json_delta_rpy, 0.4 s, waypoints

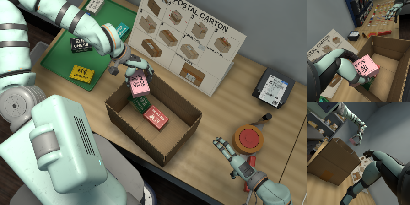R 387 -253 206, 3 58 -82, 17 80 57, 81, tips 13 -31 88, 18 110 90, 4 111 91. L 364 102 274, -32 -25 -92, -87 46 18, 50, tips 13 -8 104, 17 -70 105, 3 -71 105. Base. Camera 80 -228 1245, 26 24 -94, 70 -72 1

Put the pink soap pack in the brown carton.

{"right": {"position": {"x": 0.1, "y": -0.5, "z": -0.1}, "thumb": {"thumb_x": -0.1, "thumb_y": -0.2, "thumb_z": 0.6}, "index": {"index_x": 0.0, "index_y": 0.0, "index_z": -0.1}, "middle": {"middle_x": -0.4, "middle_y": -0.6, "middle_z": -0.1}}, "left": {"position": {"x": 11.8, "y": -95.7, "z": 0.5}, "rotation": {"roll": 0.9, "pitch": -0.4, "yaw": 17.0}, "grip": 0.44, "thumb": {"thumb_x": -1.0, "thumb_y": -11.0, "thumb_z": -1.0}, "index": {"index_x": 0.5, "index_y": 8.0, "index_z": -1.0}, "middle": {"middle_x": 0.1, "middle_y": 3.8, "middle_z": -0.5}}, "base": {"forward": 0.0, "left": 0.1, "turn_left": 0.0}}
